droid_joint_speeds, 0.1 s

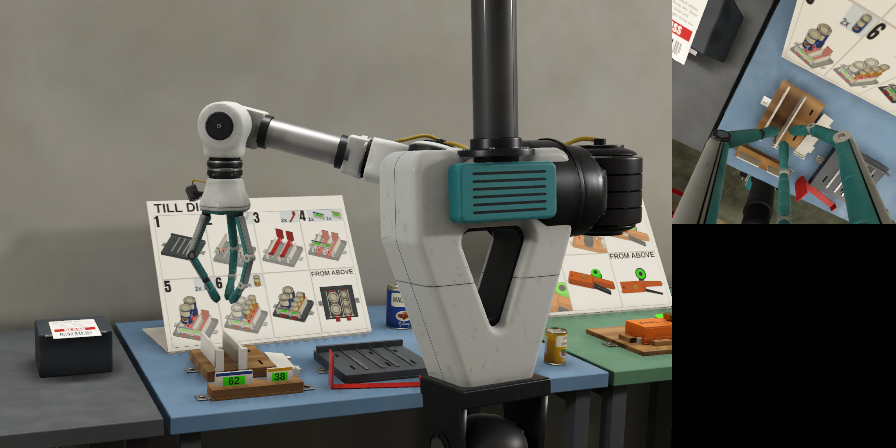R joints 92 3 -72 61 -102 104 -28, 599 129 953, 0 -1 -100, -9 -100 1, 18, tips 0 -15 200, 14 8 200, -13 8 200. Torso joints 292. Base. Camera -892 669 1298, 89 -44 -14, -45 -89 2

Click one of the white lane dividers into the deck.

[0.01, -0.06, -0.01, -0.06, -0.01, 0.01, 0.00, 0.90, 0.000, 0.000, 0.000, 0.000, 0.000, 0.000, 0.000, 0.000, 0.000, 0.000, 0.001, -0.021, 0.00]
